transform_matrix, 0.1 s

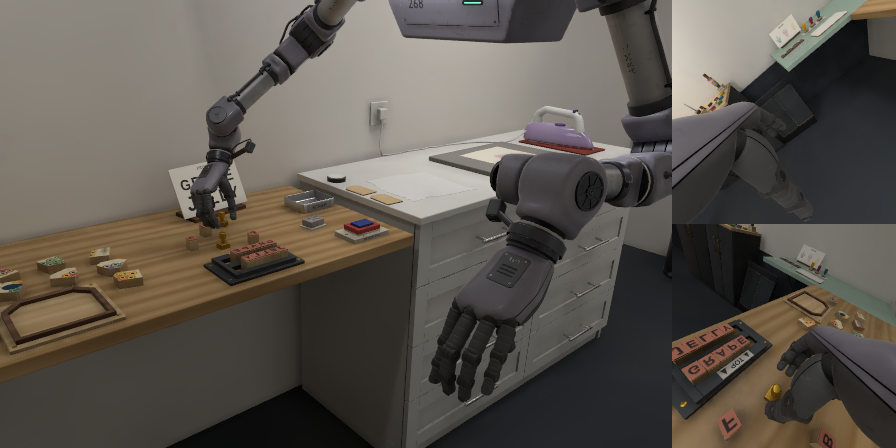R 245 -515 73, -13 26 -96, 95 30 -5, 44, tips 15 12 125, 23 71 126, 5 71 125, -11 40 66, -27 38 59. L 346 327 166, 0 0 -100, -100 0 0, 96, tips 15 12 123, 26 -105 124, 5 -106 125, -16 -106 122, -40 -102 103. Base. Camera 830 673 544, -58 -74 -35, -79 61 1
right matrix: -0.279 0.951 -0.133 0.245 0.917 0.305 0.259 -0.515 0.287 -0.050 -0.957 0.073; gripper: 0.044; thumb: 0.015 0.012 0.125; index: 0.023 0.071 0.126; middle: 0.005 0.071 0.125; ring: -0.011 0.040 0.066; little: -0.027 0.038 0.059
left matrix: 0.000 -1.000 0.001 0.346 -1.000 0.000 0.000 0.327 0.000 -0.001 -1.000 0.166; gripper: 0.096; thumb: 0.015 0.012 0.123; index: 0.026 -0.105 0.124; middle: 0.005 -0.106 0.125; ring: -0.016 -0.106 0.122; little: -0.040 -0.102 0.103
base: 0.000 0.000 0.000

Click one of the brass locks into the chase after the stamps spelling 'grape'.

right matrix: -0.396 0.913 -0.097 0.244 0.901 0.407 0.148 -0.513 0.175 -0.028 -0.984 0.073; gripper: 0.032; thumb: 0.015 0.023 0.124; index: 0.023 0.068 0.126; middle: 0.005 0.069 0.125; ring: -0.012 0.040 0.065; little: -0.027 0.038 0.058
